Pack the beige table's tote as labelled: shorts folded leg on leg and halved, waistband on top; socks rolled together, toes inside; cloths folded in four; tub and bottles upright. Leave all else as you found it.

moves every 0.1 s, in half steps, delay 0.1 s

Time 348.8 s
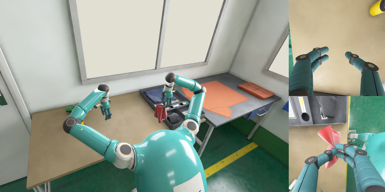C533 R552670484501600500548500412000t500494642i512505644m488505644e616644502 L442692470500600500437500578042t500530646i512471647m488471647e413657406

hold
hold
hold
B500499500
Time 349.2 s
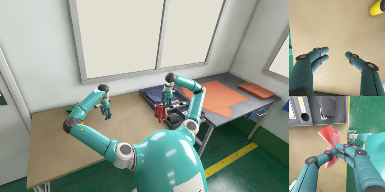C533 R552670484501600500548500412000t500494642i512505644m488505644e616644502 L443692470500600500437500578042t500530646i512471647m488471647e413657406

B500497500
B500493500
B499490500
B499486500
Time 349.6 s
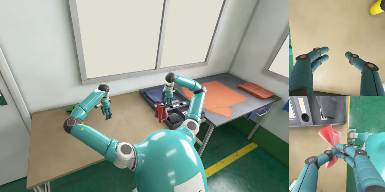C533 R554670485501600500548500412000t500494642i512505644m488505644e619644503 L445692471500600500437500578042t500530646i512471647m488471647e415657407

B499483500
B500479500
B499477500
B499474500
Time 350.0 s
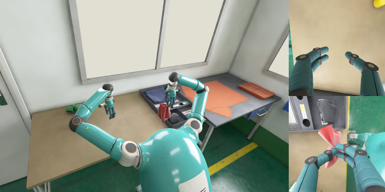C533 R561670488501600500548500412000t500494642i512505644m488505644e627644507 L451692475500600500437500578042t500530646i512471647m488471647e423657411

B499472500
B499469501
B499467501
B499466500
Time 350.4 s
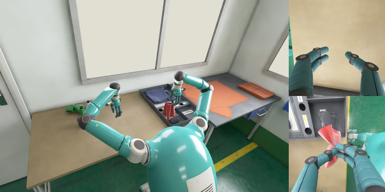C533 R573670494501600500548500412000t500494642i512505644m488505644e639644513 L463692480500600500437500577042t500530646i512471647m488471647e435657417

B498465500
B498463500
B498462500
B499462500
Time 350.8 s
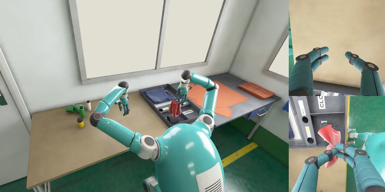C533 R589670502501600500548500412000t500494642i512505644m488505644e653644520 L480692488500600500437500577042t500530646i512471647m488471647e450657424

B499462501
B498462501
B498463500
B499464500
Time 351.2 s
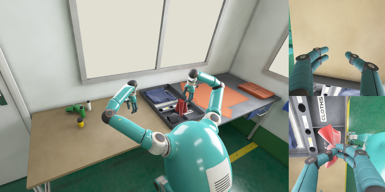C533 R604670510501600500548500412000t500494642i512505644m488505644e668644528 L495692496500600500437500577042t500530646i512471647m488471647e465657431

B499465500
B499466500
B499469500
B498471500
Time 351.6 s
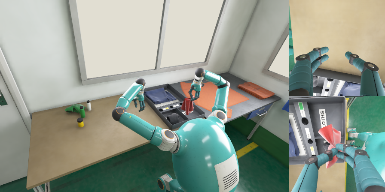C533 R616670516501600500548500412000t500494642i512505644m488505644e682644535 L506692502500600500437500577042t500530646i512471647m488471647e478657438

B498473500
B499475500
B500478501
B500481501
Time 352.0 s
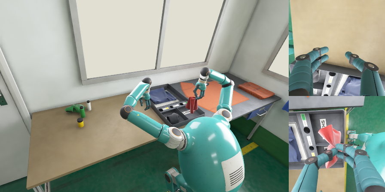C533 R628670522501600500548500412000t500494642i512505644m488505644e692644540 L518692507500600500437500577042t500530646i512471647m488471647e488657443

B499484500
B499488500
B499492500
B500495500
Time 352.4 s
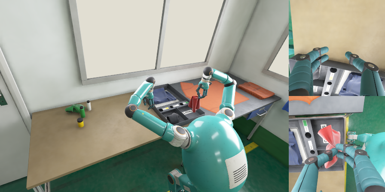C533 R632670524500600500548500412000t500494642i512505644m488505644e697644542 L523692510500600500437500577042t500530646i512471647m488471647e493657445

hold
hold
hold
hold
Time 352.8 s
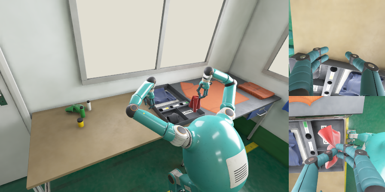C533 R633670524501600500548500412000t500494642i512505644m488505644e697644542 L523692510500600500437500577042t500530646i512471647m488471647e493657445

hold
hold
hold
hold
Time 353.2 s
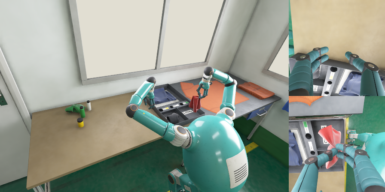C533 R633670524501600500548500412000t500494642i512505644m488505644e697644542 L523692510500600500437500577042t500530646i512471647m488471647e493657445

hold
hold
hold
hold
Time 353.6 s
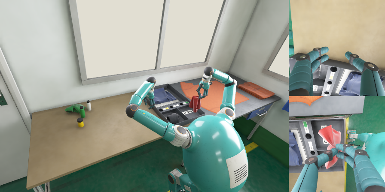C533 R633670524501600500548500412000t500494642i512505644m488505644e697644542 L523692510500600500437500577042t500530646i512471647m488471647e493657445

hold
hold
hold
hold
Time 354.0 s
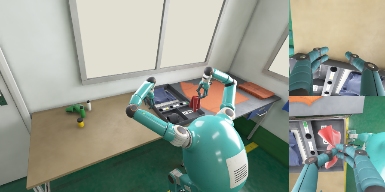C533 R633670524501600500548500412000t500494642i512505644m488505644e697644542 L523692510500600500437500577042t500530646i512471647m488471647e493657445

hold
hold
R500506497
R502514493
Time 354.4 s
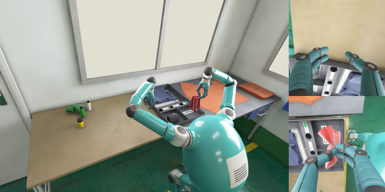C533 R633671524501600500548500412000t500494642i512505644m488505644e697644542 L523692510500600500437500577042t500530646i512471647m488471647e493657445

R505522489
R505528489
R505532489500502500500
R503534490
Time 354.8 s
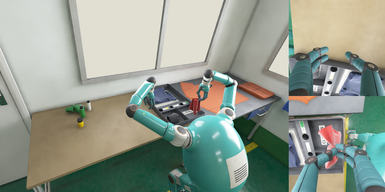C533 R634677522501600500547500412000t500494642i512505644m488505644e699646542 L523692510500600500437500577042t500530646i512471647m488471647e493657445

R502532493
R502532496
R500534497
R500534500500502503500
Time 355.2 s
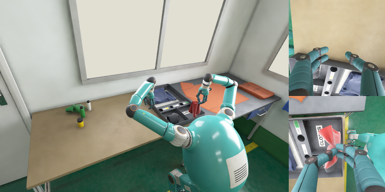C533 R634684521501600500547500412000t500494642i512505644m488505644e701649543 L523692510500600500437500577042t500530646i512471647m488471647e493657445

R498534501
R500532503500500500500
R496530508496500498500e503506500
R492528516492500496500
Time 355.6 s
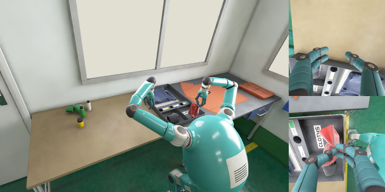C533 R634691522501600499547499412000t500494642i512505644m488505644e703651543 L523692510500600500437500577042t500530646i512471647m488471647e493657445

R488522521492500496500
R486520525492500496500
R486520525492500496500
R485520523492500496500
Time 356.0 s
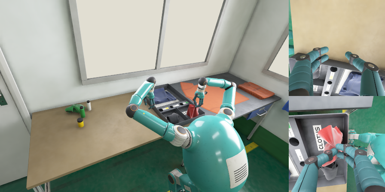C533 R631696527504600492546491412000t500494642i512505644m488505644e700654545 L523692510500600500437500577042t500530646i512471647m488471647e493657445

R485520523494498495500
R488522524494500495500
R488522524491500494500
R485522523491500494500
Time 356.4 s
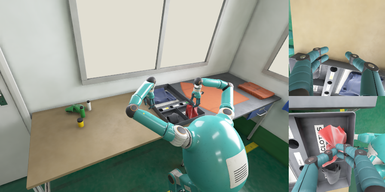C533 R628701532508599486546483413000t500494642i512505644m488505644e696657548 L523692510500600500437500577042t500530646i512471647m488471647e493657445

R485522523492500496500
R488522521492500496500
R492516516493500498500
R494510509
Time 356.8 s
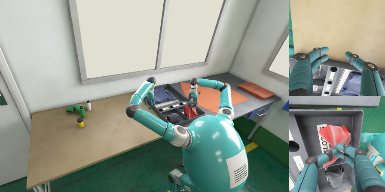C533 R625705537511597479546476414000t500494642i512505644m488505644e693660550 L523692510500600500437500577042t500530646i512471647m488471647e493657445

R498504504
R498500501500500500500
hold
R500500500
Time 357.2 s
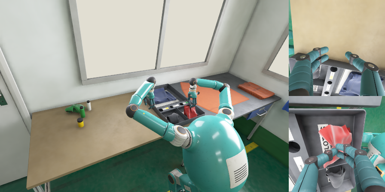C533 R625706537511597479546476414000t500494642i512505644m488505644e692661550 L523692510500600500437500577042t500530646i512471647m488471647e493657445

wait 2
R498504504499500498500
R494508509498500497500
R491514514495500496500
R490518517495500496500
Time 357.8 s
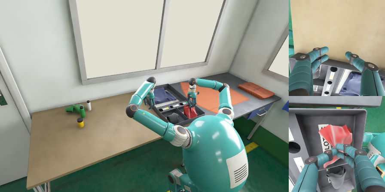C533 R624707539513596477545473415000t500494642i512505644m488505644e690662551 L523692510500600500437500577042t500530646i512471647m488471647e493657445

R490520517495500496500e486506505
R489518515495500496500e484502505
R489518515496500498500
R490522517496498498500
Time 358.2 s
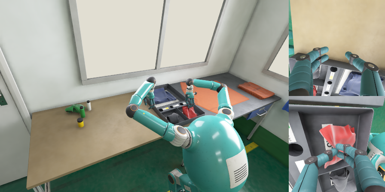C533 R622711542515595473544469416000t500494642i512505644m488505644e687663552 L523692510500600500437500577042t500530646i512471647m488471647e493657445

R490522517495500496500
R489520515495500496500
R491522514496500498500
R493524515496500498500
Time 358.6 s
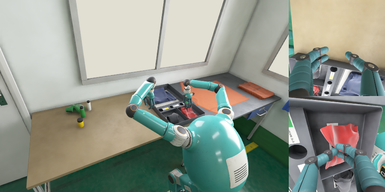C533 R620716545518594470544465417000t500494642i512505644m488505644e683666554 L523692510500600500437500577042t500530646i512471647m488471647e493657445

R492522513496500498500
R494522512
R496518508
R496510505
